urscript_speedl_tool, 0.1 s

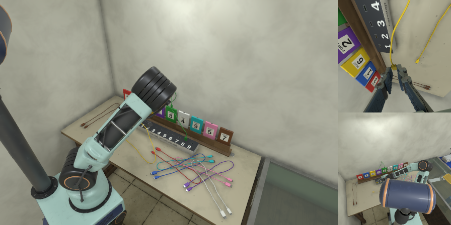R -174 731 851, -23 76 61, -41 49 -77, 15. Base. Camera 865, 2 62 78, 100 -3 0

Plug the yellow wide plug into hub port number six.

speedl(in_tool([0.067, -0.014, -0.033, 0.06, 0.26, -0.65]), a=5)
rq_move(255)
set_base([0.000, 0.000, 0.00])
